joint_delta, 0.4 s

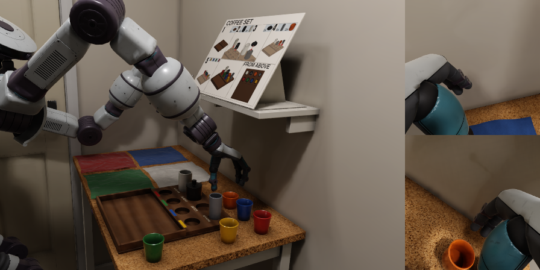R joints 15 134 -28 106 51 -5 89, 644 -664 98, 4 -4 -100, 96 -28 5, 86, tips 21 5 154, 30 111 155, 6 111 155. L joints 96 -10 -27 87 3 -114 30, 839 -112 264, 0 0 -100, -100 0 0, 119, tips 21 13 152, 30 -130 154, 6 -130 154. Torso joints 337. Base. Camera -231 -1388 570, 69 68 -26, 71 -71 4

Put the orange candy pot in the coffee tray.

R465495521476518503510501t500500500i500500500m500500500 L500500500501500500500500 B500500500
